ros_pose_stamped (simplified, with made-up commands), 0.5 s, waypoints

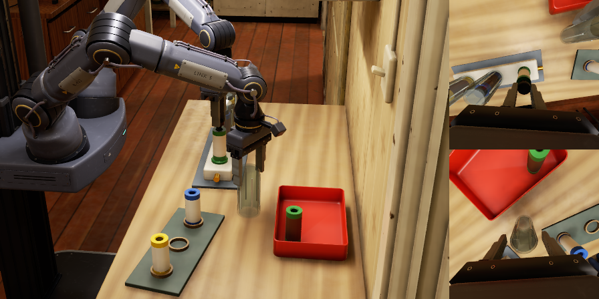R 577 -258 109, 0 0 -100, -54 -84 0, 74. L 481 -82 166, 0 0 -100, -26 -97 0, 26. Base. Camera 700 -1549 839, -12 88 -46, 99 13 -1
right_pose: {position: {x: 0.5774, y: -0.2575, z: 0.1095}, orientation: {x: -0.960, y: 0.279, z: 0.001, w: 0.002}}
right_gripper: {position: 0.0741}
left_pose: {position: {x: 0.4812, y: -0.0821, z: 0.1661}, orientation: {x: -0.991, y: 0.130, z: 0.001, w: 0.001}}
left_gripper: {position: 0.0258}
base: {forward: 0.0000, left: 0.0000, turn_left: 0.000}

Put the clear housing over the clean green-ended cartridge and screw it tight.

right_pose: {position: {x: 0.5760, y: -0.2573, z: 0.0825}, orientation: {x: -0.960, y: 0.279, z: 0.001, w: 0.002}}
left_pose: {position: {x: 0.4806, y: -0.0816, z: 0.1395}, orientation: {x: -0.991, y: 0.130, z: 0.001, w: 0.001}}
left_gripper: {position: 0.0000}
base: {forward: 0.0001, left: 0.0000, turn_left: 0.000}
